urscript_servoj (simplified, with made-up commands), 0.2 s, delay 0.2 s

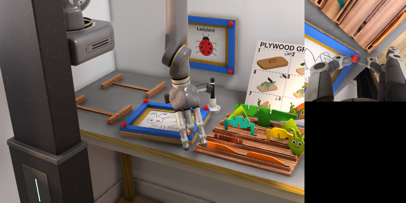R joints 15 66 -21 129 132 30 -35, 334 -232 59, 9 -9 -99, -74 -67 0, 12, tips 0 -20 159, 30 103 174, 0 15 160, -30 96 176. Torso joints 953. Base. Camera -881 -1006 826, 72 55 -41, 59 -81 -6
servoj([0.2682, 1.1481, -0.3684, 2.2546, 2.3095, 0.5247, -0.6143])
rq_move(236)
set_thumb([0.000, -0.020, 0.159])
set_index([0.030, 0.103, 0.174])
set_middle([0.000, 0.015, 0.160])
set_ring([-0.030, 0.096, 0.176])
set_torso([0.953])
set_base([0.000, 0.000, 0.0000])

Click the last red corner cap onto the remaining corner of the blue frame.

servoj([0.2641, 1.1956, -0.3673, 2.2229, 2.3190, 0.5426, -0.6155])
rq_move(255)
set_thumb([0.000, -0.003, 0.149])
set_index([0.030, 0.109, 0.169])
set_middle([0.000, -0.011, 0.143])
set_ring([-0.030, 0.095, 0.176])
